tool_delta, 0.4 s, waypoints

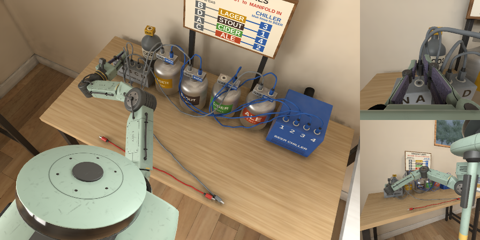R -274 1015 995, 57 -1 82, 82 0 -57, 15. Base. Camera 1950, 1 85 52, 100 -1 0

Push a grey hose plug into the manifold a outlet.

R488498501500500499485
